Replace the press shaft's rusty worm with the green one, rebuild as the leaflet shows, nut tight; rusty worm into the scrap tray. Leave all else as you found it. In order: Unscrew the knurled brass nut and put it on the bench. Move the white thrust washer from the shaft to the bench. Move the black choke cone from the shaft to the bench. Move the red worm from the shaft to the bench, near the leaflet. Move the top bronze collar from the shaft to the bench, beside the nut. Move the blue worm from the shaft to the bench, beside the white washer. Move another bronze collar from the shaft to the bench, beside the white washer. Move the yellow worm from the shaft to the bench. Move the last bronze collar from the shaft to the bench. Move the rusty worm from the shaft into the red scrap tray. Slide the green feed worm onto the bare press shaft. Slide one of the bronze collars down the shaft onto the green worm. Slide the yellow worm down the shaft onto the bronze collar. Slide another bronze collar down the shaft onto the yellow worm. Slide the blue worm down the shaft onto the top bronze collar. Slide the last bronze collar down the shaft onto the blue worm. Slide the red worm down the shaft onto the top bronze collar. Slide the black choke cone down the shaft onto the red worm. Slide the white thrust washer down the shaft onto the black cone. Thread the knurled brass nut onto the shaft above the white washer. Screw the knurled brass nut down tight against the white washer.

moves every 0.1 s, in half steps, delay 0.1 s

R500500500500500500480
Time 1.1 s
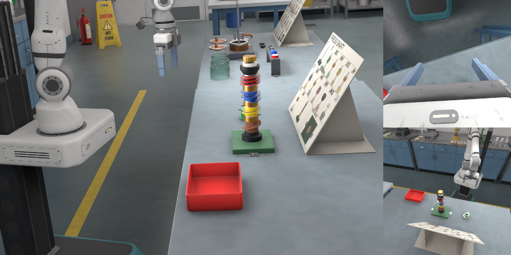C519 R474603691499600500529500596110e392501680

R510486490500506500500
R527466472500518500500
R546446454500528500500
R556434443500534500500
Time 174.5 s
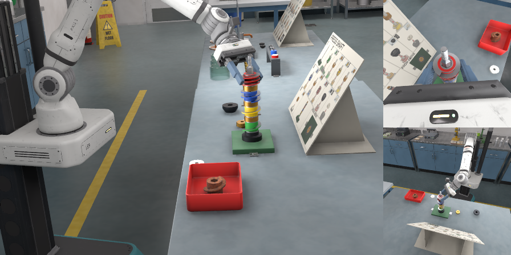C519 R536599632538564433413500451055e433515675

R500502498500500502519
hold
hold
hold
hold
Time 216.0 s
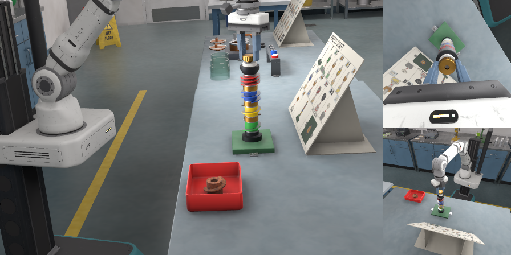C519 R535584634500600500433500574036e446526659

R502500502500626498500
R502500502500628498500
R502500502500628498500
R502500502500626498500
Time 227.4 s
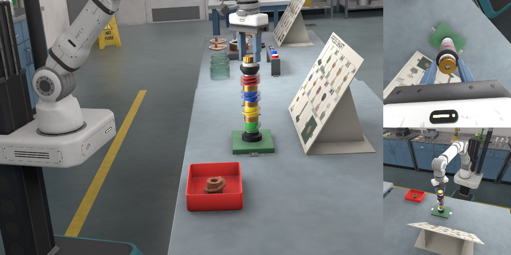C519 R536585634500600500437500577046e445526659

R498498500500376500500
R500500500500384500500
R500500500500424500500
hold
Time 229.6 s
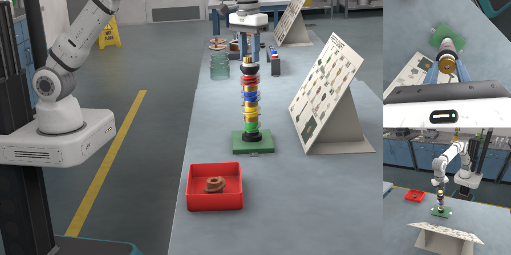C519 R536585634500600500447500585037e445526659

R500500500500616498500
R500500500500616498500
R498500500500616500500
R498500500500618500500
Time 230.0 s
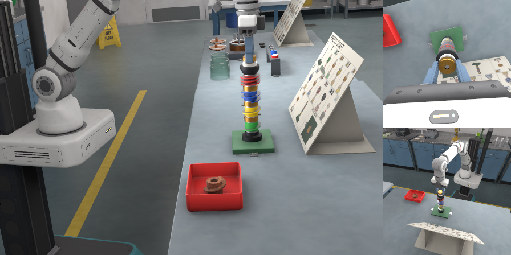C519 R536585634500600500525500597037e445526659

R498500502502618500500
R500500502500618498500
R500500502502616500500
R500500502502616500500
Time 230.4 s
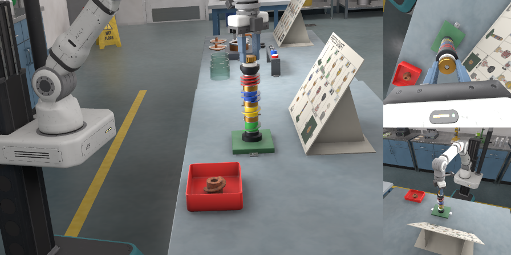C519 R535585634500600499588501547036e446526659

R500500502502612500500
R500500502500604498500
R500500502500588498500
R500500502500570498500
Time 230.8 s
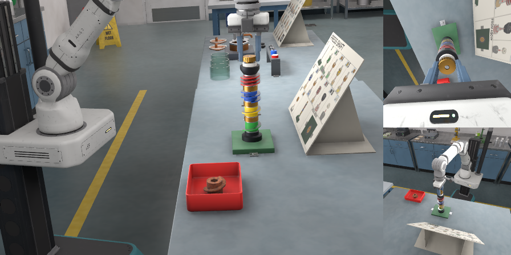C519 R535585634499600500596501473036e446526659

R500500500500548500500
R500500500500532500500
R500500498500518500500
hold
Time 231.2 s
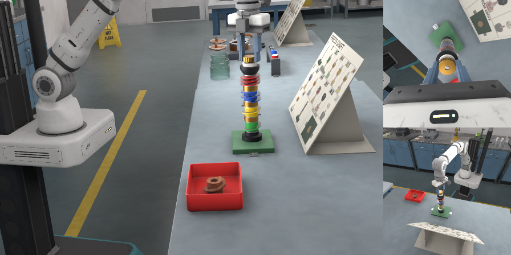C519 R536585634499600500581500442037e446526659

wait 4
R500500498
hold
hold
R500500498500528500500
R500500498500552498500
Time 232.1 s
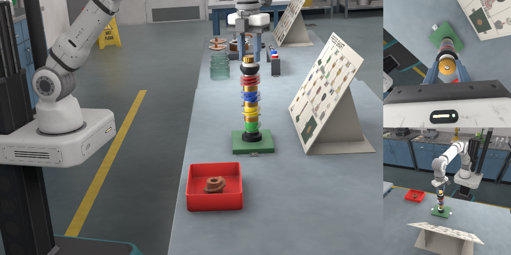C519 R536585634499600500580501439037e446527659

R500500500500558498500
R500500500500548500500
R500500500500528500500
hold
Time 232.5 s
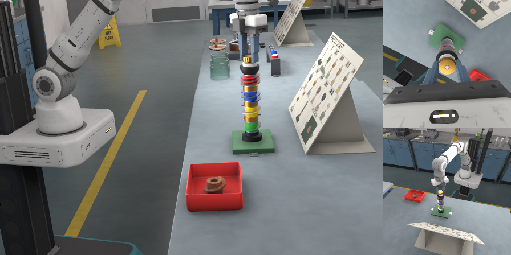C519 R535585634499600500557500418037e446526659

hold
R500500500500506500534
hold
hold
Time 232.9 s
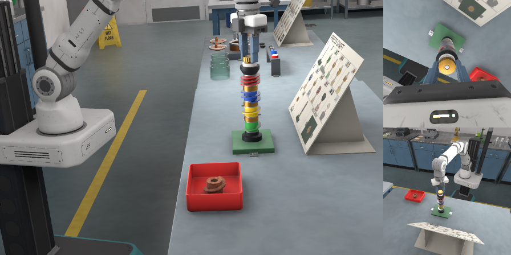C519 R535585634499600500551500414036e446526659

hold
R500500500
hold
hold
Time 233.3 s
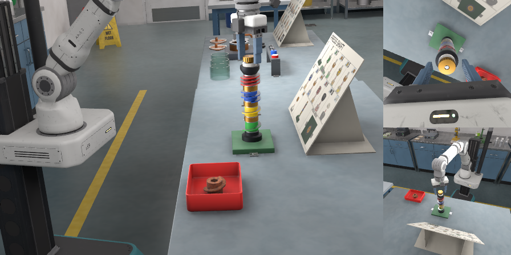C519 R535585634499600500550500413066e446526659

hold
R500494500
R500472500
R496448501
R479430506
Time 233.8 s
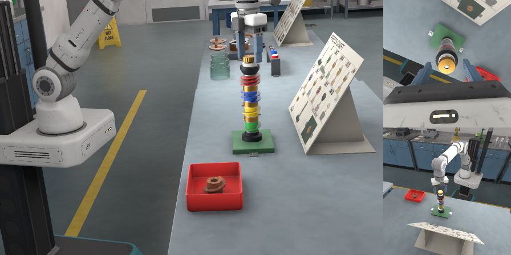C519 R536583634499600500550500413070e446527659

R458424513
R435432520
R421446525
R414454526
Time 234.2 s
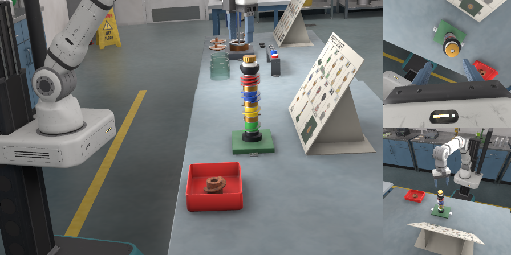C519 R528569636499600500550500413070e439520661

R415454526
R425460522
R441470519
R466484511
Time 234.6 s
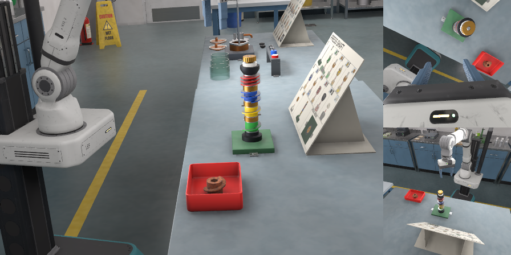C519 R513561640500600500550500413070e422510666

R487492505
hold
hold
hold
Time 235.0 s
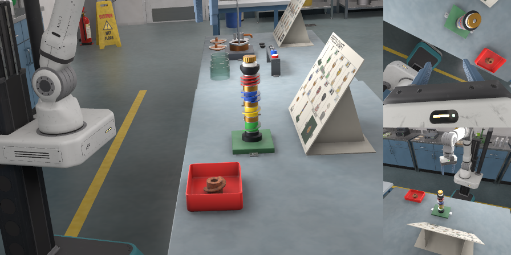C519 R507558642499600500550500413070e417508668

hold
hold
hold
hold
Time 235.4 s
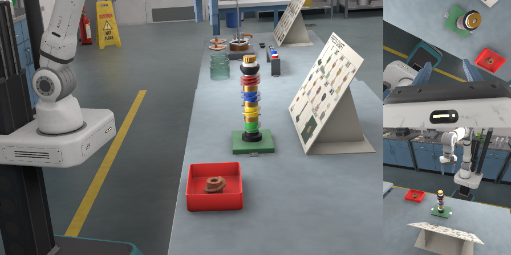C519 R507558642499600500550500413070e418508668

hold
hold
hold
hold
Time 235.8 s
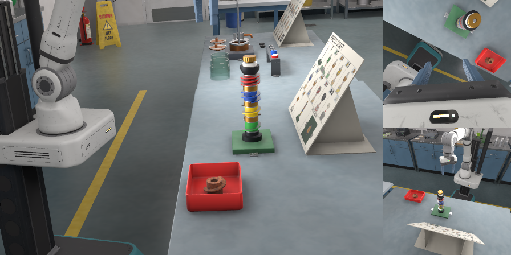C519 R507558642499600500550500413070e418508668

done
